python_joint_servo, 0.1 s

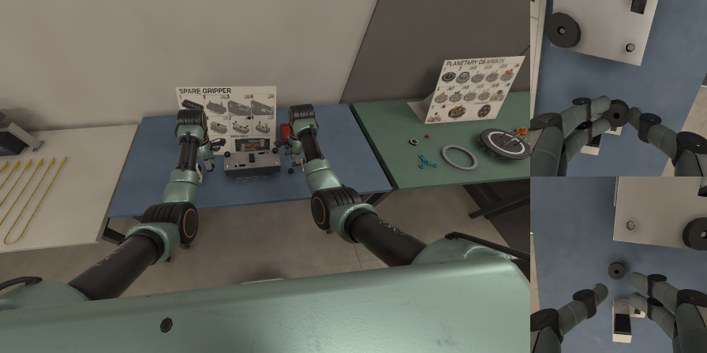R joints 39 -8 61 -6 -99 -6, 610 -171 886, 0 0 -100, 99 17 0, 20, tips 0 -19 145, 12 18 146, -12 18 146. L joints 38 -8 62 -7 -101 13, 609 169 895, 0 0 -100, -99 -17 0, 15, tips 0 16 144, 12 -16 146, -12 -15 146. Torso joints 781. Base. Camera 125 -7 1530, 54 -5 -84, -10 -100 0
right.servo_j([0.672, -0.133, 1.057, -0.105, -1.728, -0.105])
right.gripper.move(0.020)
right.move_thumb(0.000, -0.019, 0.145)
right.move_index(0.012, 0.018, 0.146)
right.move_middle(-0.012, 0.018, 0.146)
left.servo_j([0.669, -0.141, 1.089, -0.117, -1.757, 0.236])
left.gripper.move(0.015)
left.move_thumb(0.000, 0.016, 0.144)
left.move_index(0.012, -0.016, 0.146)
left.move_middle(-0.012, -0.015, 0.146)
torso.move(0.781)
base.move(0.000, 0.000, 0.000)

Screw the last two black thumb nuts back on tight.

right.servo_j([0.656, -0.127, 1.003, -0.100, -1.658, -0.018])
right.gripper.move(0.031)
right.move_thumb(0.000, -0.025, 0.145)
right.move_index(0.012, 0.023, 0.146)
right.move_middle(-0.012, 0.023, 0.146)
left.servo_j([0.670, -0.141, 1.091, -0.117, -1.760, 0.235])
left.gripper.move(0.001)
left.move_thumb(0.000, -0.007, 0.133)
left.move_index(0.012, 0.004, 0.138)
left.move_middle(-0.012, 0.003, 0.138)
